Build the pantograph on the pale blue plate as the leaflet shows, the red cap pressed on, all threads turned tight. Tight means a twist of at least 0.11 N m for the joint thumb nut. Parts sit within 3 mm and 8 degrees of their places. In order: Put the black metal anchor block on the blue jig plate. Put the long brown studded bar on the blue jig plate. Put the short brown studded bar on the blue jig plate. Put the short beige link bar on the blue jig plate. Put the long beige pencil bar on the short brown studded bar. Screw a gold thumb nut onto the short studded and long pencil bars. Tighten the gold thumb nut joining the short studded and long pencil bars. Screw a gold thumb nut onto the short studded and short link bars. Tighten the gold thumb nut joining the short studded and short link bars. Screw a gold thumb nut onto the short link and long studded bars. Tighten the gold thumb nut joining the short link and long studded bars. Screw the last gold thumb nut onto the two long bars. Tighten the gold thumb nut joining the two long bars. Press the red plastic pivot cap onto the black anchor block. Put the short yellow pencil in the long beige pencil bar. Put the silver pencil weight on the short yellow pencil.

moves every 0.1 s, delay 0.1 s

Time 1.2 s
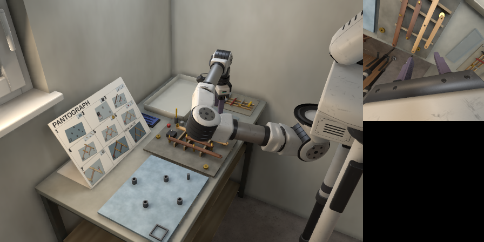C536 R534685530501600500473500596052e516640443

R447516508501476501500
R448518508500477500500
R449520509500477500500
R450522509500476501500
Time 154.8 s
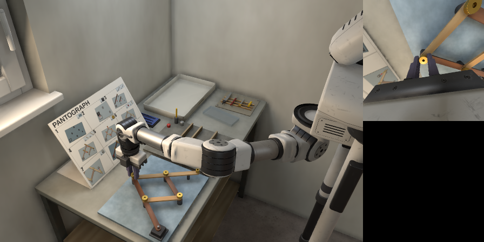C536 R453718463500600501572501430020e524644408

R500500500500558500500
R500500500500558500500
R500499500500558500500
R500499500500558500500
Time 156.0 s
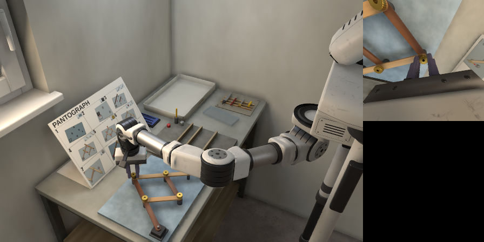C536 R453718463500600501401500513020e524651406

R500499500500558500500
R500500500500558500500
R500500500500558500500
R500499500500558500500
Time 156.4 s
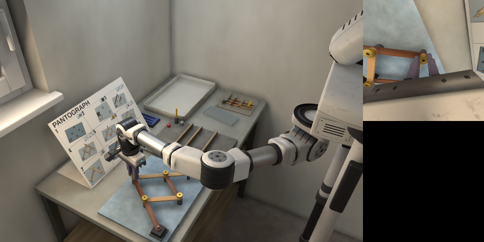C536 R453718463500600501443499582020e524653405

R500499500500558500500
R500500500500557500510
R500500500500553500508
R500500500500546500500
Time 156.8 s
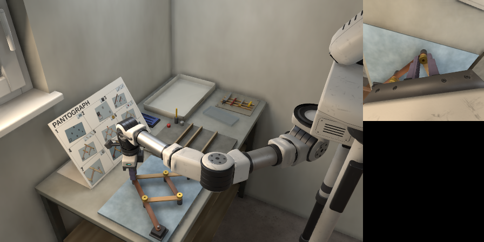C536 R453718463499600501511499599020e524654405

R500499500500528500500
R500499500500511500500
hold
hold
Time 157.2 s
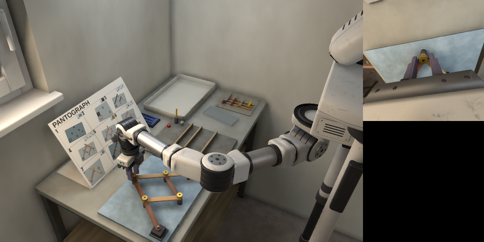C536 R453718463499600501544499590028e524654405

hold
hold
R500500500500479500500
R500500500500459500500
R500500500500447500500
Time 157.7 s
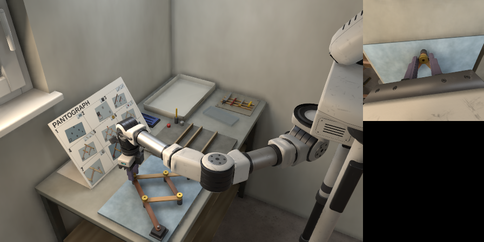C536 R453718463499600501526499597028e524654405

R500500501500444499500
R500500501500442499500e500500501
R500501500500442500500
R501501500500442500500
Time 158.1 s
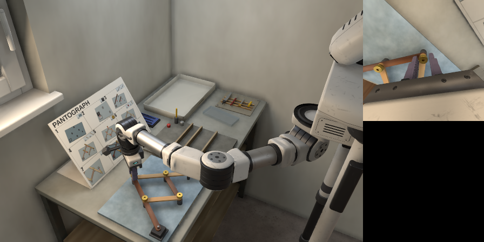C536 R453718463500600501449499586028e524653406

R500500500500442500500
R500500500500442500500
R500500500500442500500
R500500500500442500500
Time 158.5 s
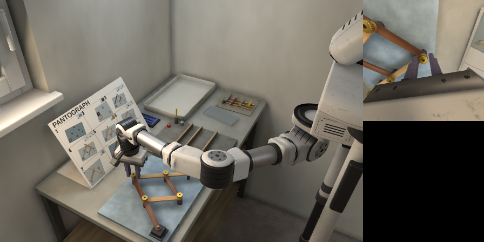C536 R453718463500600501400500509028e524652406

R500499500500442500500
R500500500500442500500
R500500500500442500500
R500500500500442500500
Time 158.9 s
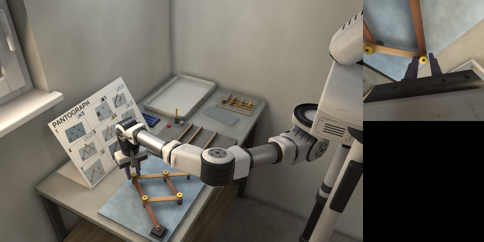C536 R453718463500600501426501432028e524650406

R500500500500442500500
R500500500500442500500
R500500500500442500500
R500500500500442500500
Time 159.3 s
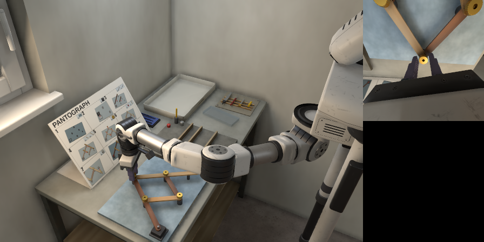C536 R453718463500600501501501400028e524647407

R500500500499443500500
R500500500499443500500
R500500500500442500500
R500500499500442500500
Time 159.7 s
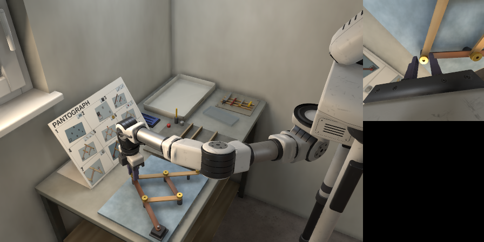C536 R453718463500600501574501433028e524644408

R500499500500443500492
R500500500500446500500e501495501
R500500500500457500500
R500500500500492500500
